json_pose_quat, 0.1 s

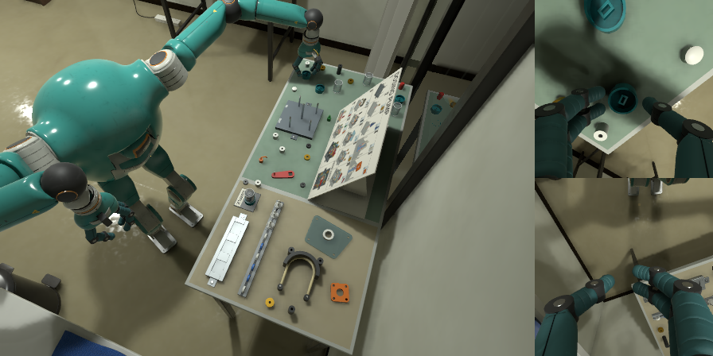R 417 -203 222, 0 0 -100, 0 100 0, 21, tips 0 -20 145, 12 18 146, -12 18 146. L 310 733 29, 0 1 -100, -50 -87 0, 45, tips 0 31 146, 12 -30 147, -12 -30 147. Base. Camera 889 -181 965, -33 38 -86, 76 65 0
{"right": {"position": [0.417, -0.203, 0.222], "rotation": [0.000, 0.000, 1.000, 0.000], "gripper": 0.021, "thumb": [0.000, -0.020, 0.145], "index": [0.012, 0.018, 0.146], "middle": [-0.012, 0.018, 0.146]}, "left": {"position": [0.310, 0.733, 0.029], "rotation": [0.003, -0.967, 0.256, 0.002], "gripper": 0.045, "thumb": [0.000, 0.031, 0.146], "index": [0.012, -0.030, 0.147], "middle": [-0.012, -0.030, 0.147]}, "base": [0.000, 0.000, 0.000]}

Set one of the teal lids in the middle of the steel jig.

{"right": {"gripper": 0.022, "thumb": [0.000, -0.020, 0.146], "index": [0.012, 0.019, 0.146], "middle": [-0.012, 0.019, 0.146]}, "left": {"position": [0.310, 0.732, 0.023], "gripper": 0.035, "thumb": [0.000, 0.025, 0.146], "index": [0.012, -0.025, 0.147], "middle": [-0.012, -0.025, 0.147]}}
